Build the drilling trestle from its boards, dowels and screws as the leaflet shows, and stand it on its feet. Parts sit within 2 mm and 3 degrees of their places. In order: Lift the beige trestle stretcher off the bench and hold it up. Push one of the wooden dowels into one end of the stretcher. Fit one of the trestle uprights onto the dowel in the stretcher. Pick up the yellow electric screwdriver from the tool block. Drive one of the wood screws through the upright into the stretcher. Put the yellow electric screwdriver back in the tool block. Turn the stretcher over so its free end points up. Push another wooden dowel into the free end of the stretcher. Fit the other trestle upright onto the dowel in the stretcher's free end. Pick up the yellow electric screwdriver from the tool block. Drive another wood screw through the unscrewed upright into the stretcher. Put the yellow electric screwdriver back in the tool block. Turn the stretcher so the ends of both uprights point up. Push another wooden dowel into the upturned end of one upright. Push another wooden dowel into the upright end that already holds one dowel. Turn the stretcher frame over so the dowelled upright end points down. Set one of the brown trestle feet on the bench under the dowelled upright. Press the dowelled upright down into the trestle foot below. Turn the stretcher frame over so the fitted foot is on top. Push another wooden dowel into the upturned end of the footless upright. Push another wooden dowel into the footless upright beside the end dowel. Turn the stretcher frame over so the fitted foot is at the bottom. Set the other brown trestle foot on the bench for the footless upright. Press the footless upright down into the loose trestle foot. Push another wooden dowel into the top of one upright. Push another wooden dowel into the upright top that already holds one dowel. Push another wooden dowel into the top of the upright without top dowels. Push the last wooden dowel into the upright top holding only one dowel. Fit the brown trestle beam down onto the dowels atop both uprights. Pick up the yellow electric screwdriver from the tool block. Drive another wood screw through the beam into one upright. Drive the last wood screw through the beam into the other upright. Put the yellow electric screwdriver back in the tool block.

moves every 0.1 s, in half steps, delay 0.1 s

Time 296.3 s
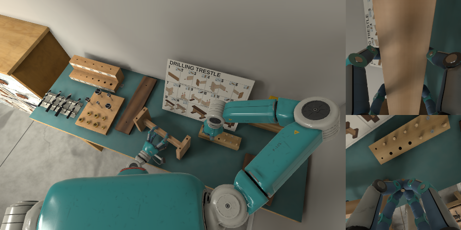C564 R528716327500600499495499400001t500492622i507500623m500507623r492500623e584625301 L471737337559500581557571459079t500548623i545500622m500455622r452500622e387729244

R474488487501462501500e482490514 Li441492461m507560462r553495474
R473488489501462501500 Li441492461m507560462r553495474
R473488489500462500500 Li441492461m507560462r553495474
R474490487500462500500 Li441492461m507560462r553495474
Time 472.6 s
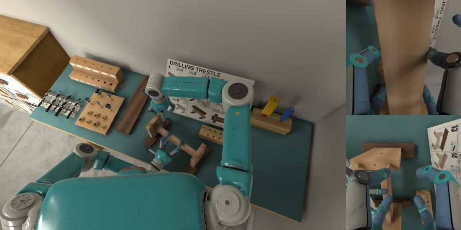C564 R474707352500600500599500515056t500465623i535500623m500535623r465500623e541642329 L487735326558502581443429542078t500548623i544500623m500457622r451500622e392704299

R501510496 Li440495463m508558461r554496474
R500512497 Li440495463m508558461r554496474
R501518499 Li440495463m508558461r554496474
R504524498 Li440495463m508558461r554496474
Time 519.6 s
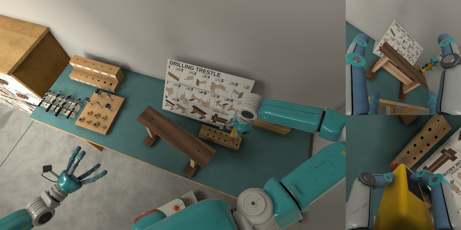C564 R555707328500600500542500591034t500476622i523500622m500523622r475500622e610628287 L413679290562507578503400507126t500573623i573500623m500427623r427500623e343632203

hold
hold
hold
hold
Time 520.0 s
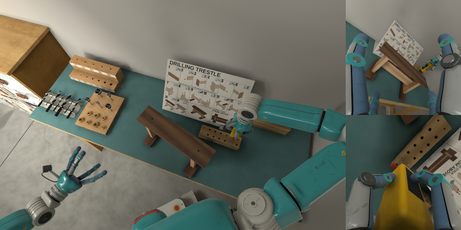C564 R555707328500600500542500591034t500476622i523500622m500523622r475500622e610628287 L413679290562507578503400507126t500573623i573500623m500427623r427500623e343632203

hold
hold
hold
hold
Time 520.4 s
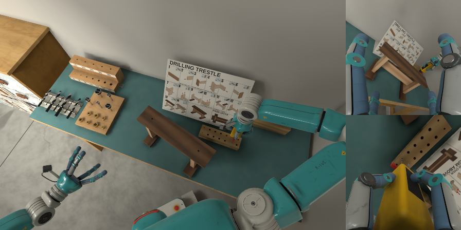C564 R555707328500600500542500591034t500476622i523500622m500523622r475500622e610628287 L413679290562507578503400507126t500573623i573500623m500427623r427500623e343632203

hold
hold
hold
hold
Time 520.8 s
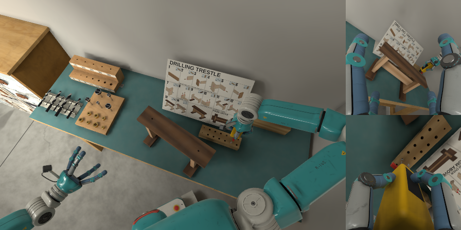C564 R555707328500600500542500591034t500476622i523500622m500523622r475500622e610628287 L413679290562507578503400507126t500573623i573500623m500427623r427500623e343632203

hold
hold
hold
hold
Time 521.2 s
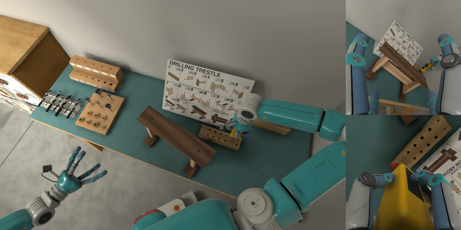C564 R555707328500600500542500591034t500476622i523500622m500523622r475500622e610628287 L413679290562507578503400507126t500573623i573500623m500427623r427500623e343632203

hold
R501498499
R501492499
R503488500
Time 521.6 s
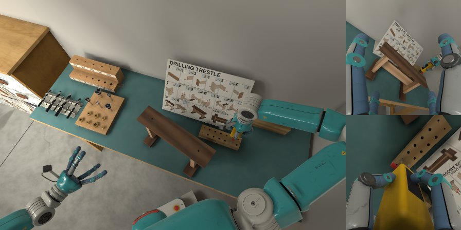C564 R555707327500600500542500591034t500475622i523500622m500523622r475500622e610628287 L413680290562507578503400507126t500573623i573500623m500427623r427500623e343632203

R501482499
R500470497
R500458497
R501450499
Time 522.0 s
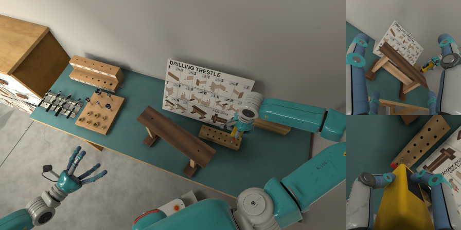C564 R555704327500600500542500591034t500475622i523500622m500523622r475500622e610627286 L413679290562507578503400507126t500573623i573500623m500427623r427500623e343632203

R496444504
R474442522
R450442541
R436442553
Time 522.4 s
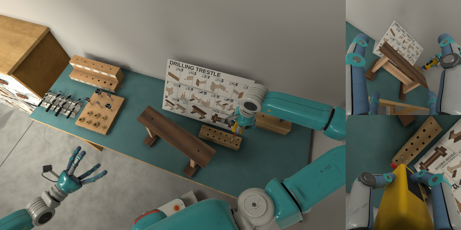C564 R552691331500600500542500591034t500475622i523500622m500523622r475500622e608626289 L413679290562507578503400507126t500573623i573500623m500427623r427500623e343632203

R429440557
R426438555
R426438549e435506565
R424438545e425496562
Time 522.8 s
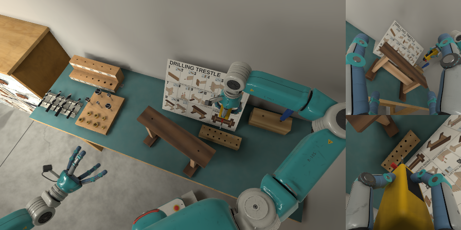C564 R538681342500600500542500591034t500475622i523500622m500523622r475500622e599630302 L413680290562507578503400507126t500573623i573500623m500427623r427500623e343632203

R421438542
R417444535
R412450528
R408458521
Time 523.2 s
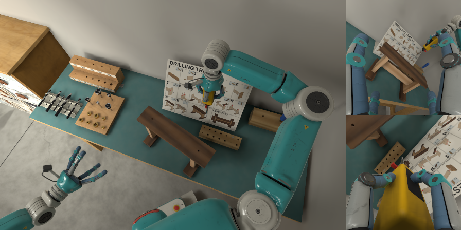C564 R518667352500600500542500591034t500475622i523500622m500523622r475500622e576629317 L413680290562507578503400507126t500573623i573500623m500427623r427500623e343632203

R402468513
R401476505
R404478496e414474511
R412480490e425470502
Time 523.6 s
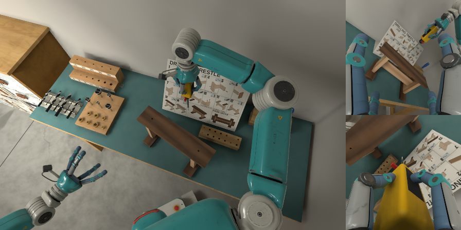C564 R499662355500600499542500591034t500475622i523500622m500523622r475500622e561627322 L413680290562507578503400507126t500573623i573500623m500427623r427500623e343632203

R421480485
R427484482
R428484481
R424486477
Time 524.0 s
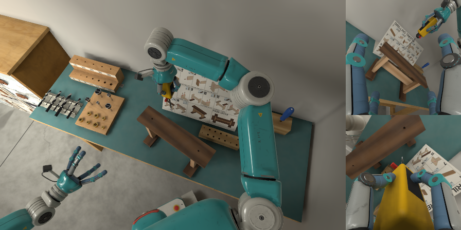C564 R479658353500600500542500591034t500475622i523500622m500523622r475500622e540623322 L413680290562507578503400507126t500573623i573500623m500427623r427500623e343632203

R424488474
R437496478
R455502484
R477506490
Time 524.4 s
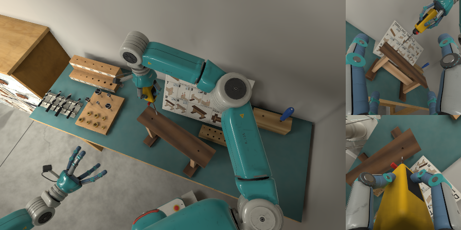C564 R464658348500600500542500591034t500475622i523500622m500523622r475500622e527622320 L413680290562507578502400507126t500573623i573500623m500427623r427500623e343632203

R493504493
R500502497
hold
hold
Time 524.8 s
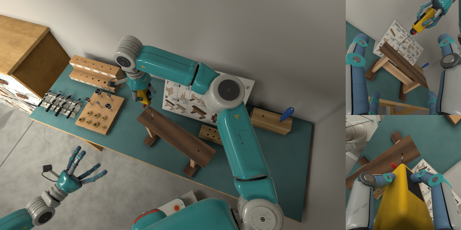C564 R462659348500600500542500591034t500475622i523500622m500523622r475500622e527623320 L413680290562507578503400507126t500573623i573500623m500427623r427500623e343632203

hold
R498498496
R495504493
R494508492
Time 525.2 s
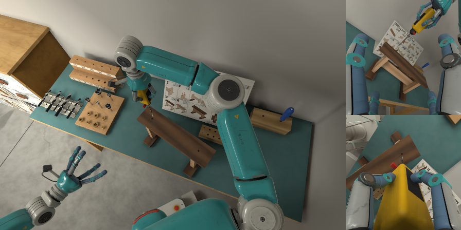C564 R461660348500600500542500591034t500475622i523500622m500523622r475500622e526623320 L413680290562507578503400507126t500573623i573500623m500427623r427500623e343632203

R494506495
R497500494
R500496497i453500450m499452451
hold
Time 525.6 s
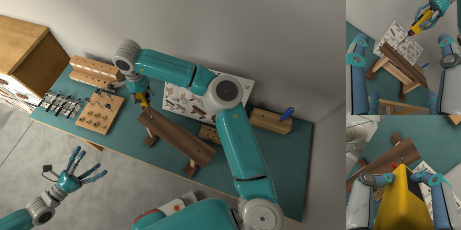C564 R460662347500600500542500591034t500475622i523500622m500523622r475500622e526624321 L413680290562507578503400507126t500573623i573500623m500427623r427500623e343632203

hold
hold
R501496496
R501498496
R503500497
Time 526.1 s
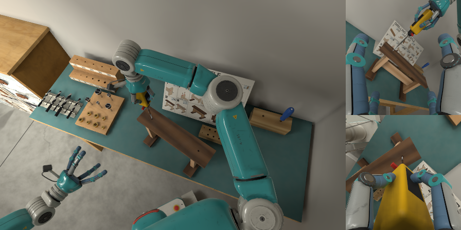C564 R460662347500600500542500591034t500475622i523500622m500523622r475500622e526624321 L413680290562507578503400507126t500573623i573500623m500427623r427500623e343632203

R501500499
R501500499
hold
R501498499
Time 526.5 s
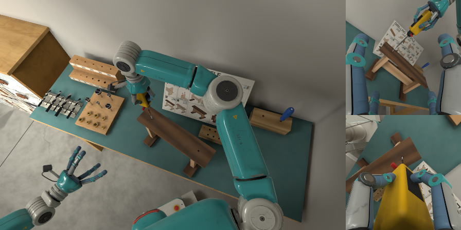C564 R460663347500600500542500591034t500475622i523500622m500523622r475500622e526625321 L413680290562507578503400507126t500573623i573500623m500427623r427500623e343632203

R501500499
R501500496
R501500496
R501502499
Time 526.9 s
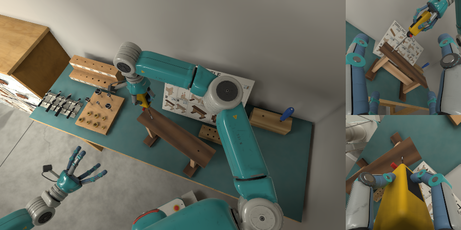C564 R460664347500600500542500591034t500475622i523500622m500523622r475500622e526625321 L413680290562507578503400507126t500573623i573500623m500427623r427500623e343632203

R501504499
R501504496
R501504496
R501504499m499452452
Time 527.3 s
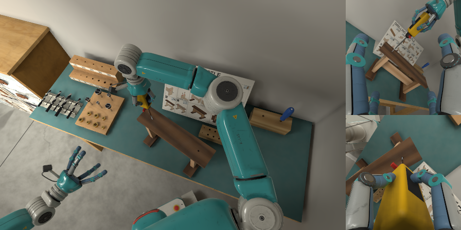C564 R460666347500600500542500591034t500475622i523500622m500523622r475500622e527626321 L413680290562507578503400507126t500573623i573500623m500427623r427500623e343632203

R501506499
R500506497
R501506499
R503504497
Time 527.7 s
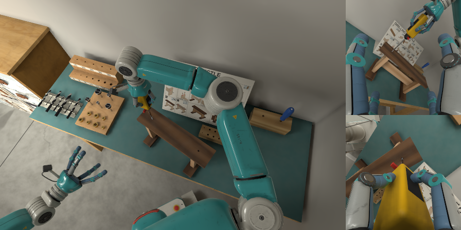C564 R460668347500600500542500591034t500475622i523500622m500523622r475500622e527627322 L413680290562507578503400507126t500573623i573500623m500427623r427500623e343632203

R503504497
R500494497
hold
hold
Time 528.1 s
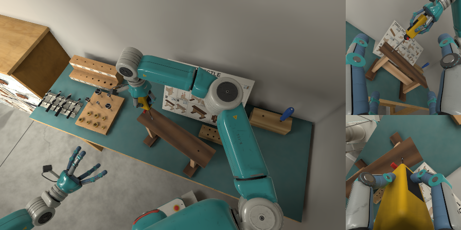C564 R460669347500600500542500591034t500475622i523500622m500523622r475500622e527628322 L413680290562507578503400507126t500573623i573500623m500427623r427500623e343632203

hold
hold
hold
R501498499m499452452
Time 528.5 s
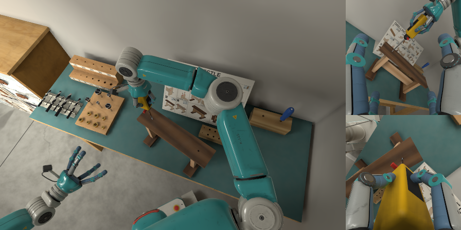C564 R460669347500600500542500591034t500475622i523500622m500523622r475500622e527628322 L413680290562507578503400507126t500573623i573500623m500427623r427500623e343632203

R501502499m499452452
R503508497m499452452
R503514497m499452452
R501518499t500539469m499452452
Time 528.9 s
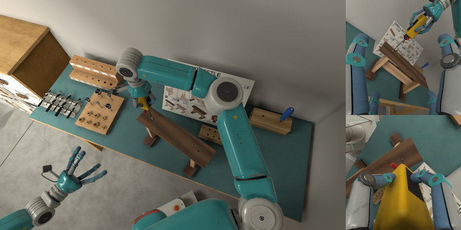C564 R460669346500600500542500591034t500476622i523500622m500523622r475500622e527628322 L413679290562507578503400507126t500573623i573500623m500427623r427500623e343632203

R501522501m499452452
R501522501m499452452r548500452
R501524501t500539469i453500452m500452451
hold
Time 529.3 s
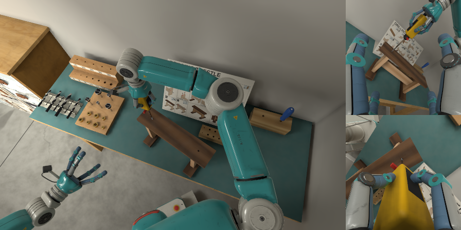C564 R460669346499600500542500591034t500476622i523500621m500523622r475500621e527628322 L413679290562507578503400507126t500573623i573500623m500427623r427500623e343632203

R503526500
hold
hold
R501524501
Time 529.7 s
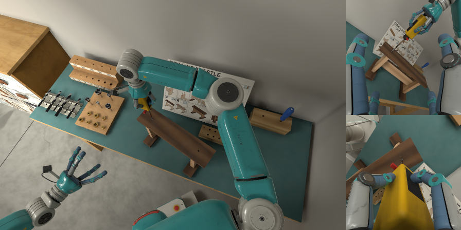C564 R460670346499600501542500591034t500475622i523500621m500523621r476500621e527628322 L413679290562507578503400507126t500573623i573500623m500427623r427500623e343632203

R501524501
R501526501
hold
hold
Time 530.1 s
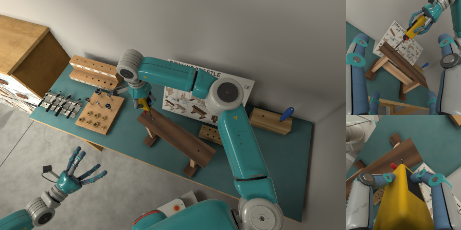C564 R460670346499600501542500591034t500475622i523500621m500523621r476500621e527628322 L413679290562507578503400507126t500573623i573500623m500427623r427500623e343632203

hold
R501526501
hold
hold
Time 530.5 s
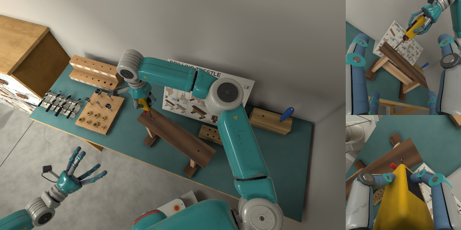C564 R460671346499600500542500591034t500475622i523500621m500523621r476500621e527629322 L413679290562507578503400507126t500573623i573500623m500427623r427500623e343632203

hold
R503526500
hold
hold
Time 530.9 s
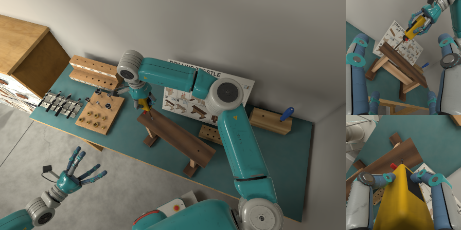C564 R460671346499600501542500591034t500475622i523500621m500523621r476500621e528629322 L413679290562507578503400507126t500573623i573500623m500427623r427500623e343632203

R501526501
hold
hold
R501526501
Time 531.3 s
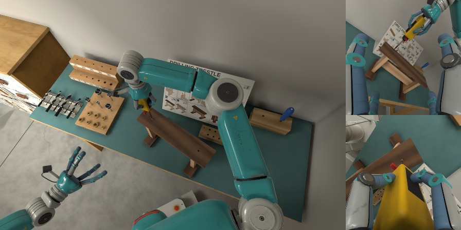C564 R460671346499600501541500591034t500475622i523500621m500523621r476500621e528629322 L413679290562507578503400507126t500573623i573500623m500427623r427500623e343632203

hold
hold
R501526501
hold
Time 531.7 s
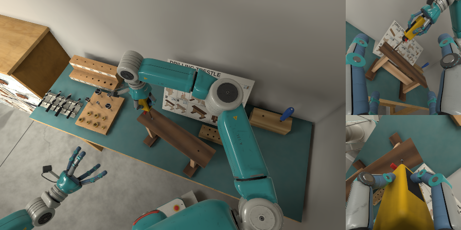C564 R460672346499600501541500591034t500475622i523500621m500523621r476500621e527629322 L413679290562507578503400507126t500573623i573500623m500427623r427500623e343632203

R504526501
R504526501
hold
R501526501
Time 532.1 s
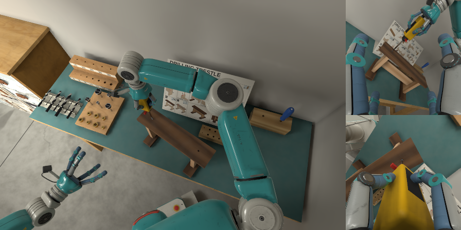C564 R460672346499600501541500591034t500475622i523500621m500523621r476500621e528629322 L413679290562507578503400507126t500573623i573500623m500427623r427500623e343632203

R501526501
hold
hold
R503526500
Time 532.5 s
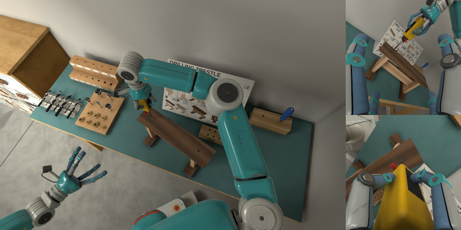C564 R460672346499600501541500591034t500475622i523500621m500523621r476500621e528630322 L413679290562507578503400507126t500573623i573500623m500427623r427500623e343632203

R503528500
hold
R503526503
hold
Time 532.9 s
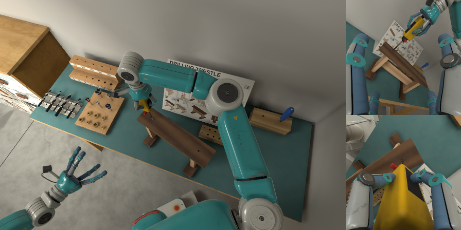C564 R460672346499600501541500591034t500475622i523500621m500523621r476500621e528630322 L413679290562507578503400507126t500573623i573500623m500427623r427500623e343632203

hold
R503526500
R503528500
hold
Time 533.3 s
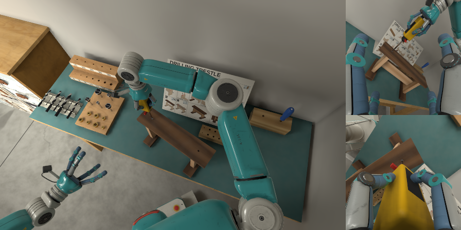C564 R460673346499600501541500591034t500475622i523500621m500523621r476500621e528630322 L413679290562507578503400507126t500573623i573500623m500427623r427500623e343632203

R503526503
R503526503
hold
R503526500
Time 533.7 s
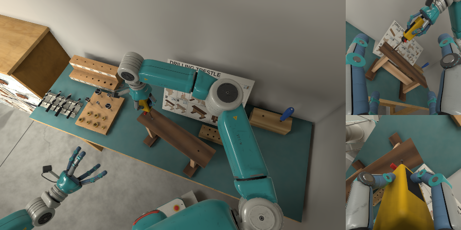C564 R460673346499600501541500591034t500475622i523500621m500523621r476500621e528630322 L413679290562507578503400507126t500573623i573500623m500427623r427500623e343632203

R503528500
hold
hold
hold
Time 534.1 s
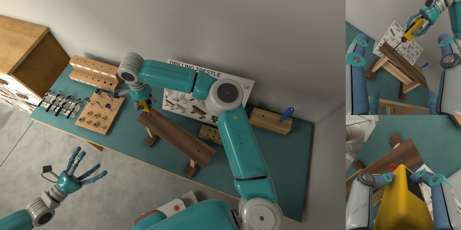C564 R460673346499600501541500591034t500475622i523500621m500523621r476500621e528630322 L413679290562507578503400507126t500573623i573500623m500427623r427500623e343632203

R503528503
hold
hold
hold
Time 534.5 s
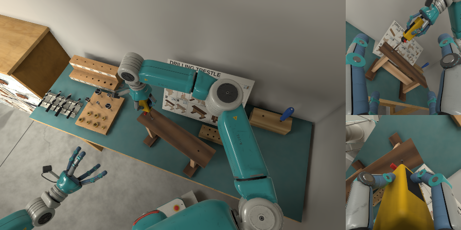C564 R460673346499600501541500591034t500475622i523500621m500523621r476500621e528630322 L413679290562507578503400507126t500573623i573500623m500427623r427500623e343632203

hold
hold
hold
hold
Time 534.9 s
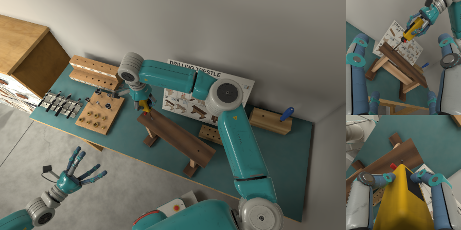C564 R460673346499600501541500591034t500475622i523500621m500523621r476500621e528630322 L413679290562507578503400507126t500573623i573500623m500427623r427500623e343632203

hold
R504528501
hold
hold
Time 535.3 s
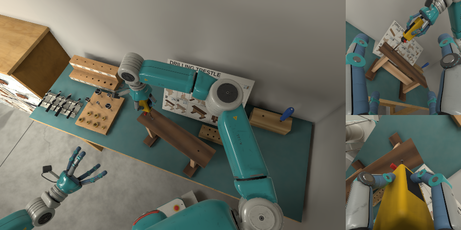C564 R460674346499600501541500591034t500475622i523500621m500523621r476500621e528630323 L413679290562507578503400507126t500573623i573500623m500427623r427500623e343632203

hold
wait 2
R503486503
R503452503
R500448500
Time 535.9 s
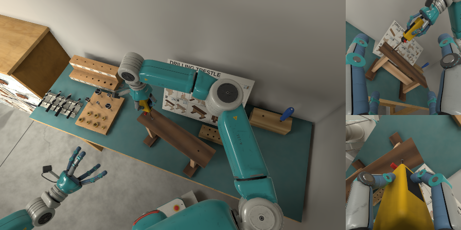C564 R460671347500600500541500591034t500475622i523500622m500523621r476500621e527628322 L413680290562507578503400507126t500573623i573500623m500427623r427500623e343632203

R501466493
R501476493
R507478498
R535482497
